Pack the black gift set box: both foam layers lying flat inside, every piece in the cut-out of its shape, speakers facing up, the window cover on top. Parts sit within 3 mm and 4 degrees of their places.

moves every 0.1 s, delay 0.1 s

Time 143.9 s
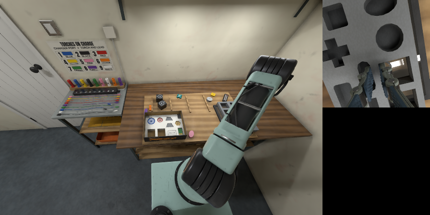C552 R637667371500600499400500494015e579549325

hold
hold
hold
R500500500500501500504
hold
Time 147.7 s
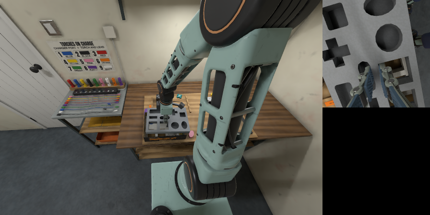C552 R501647344502600500504500400014e522506297

R494509499
R498507500
hold
hold
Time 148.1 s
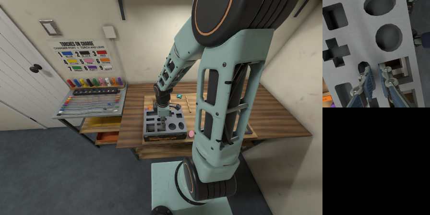C552 R499650344501600500507500400014e521507300

hold
hold
R500501500
R500503500
R500503500
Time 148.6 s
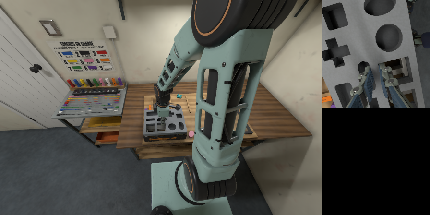C552 R499651344501600500507500400014e521507300

R500502500
R500503500
R500504500
R500504500
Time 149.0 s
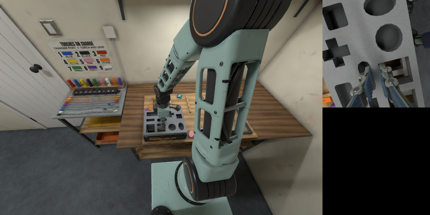C552 R499652344501600500507500400014e521508302

R501503500
R501502500
hold
hold
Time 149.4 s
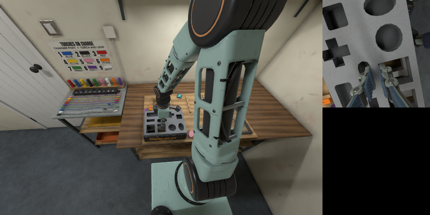C552 R500653344501600500507500400014e521508302

hold
R499508500
R499516500
R500518501
R501515500
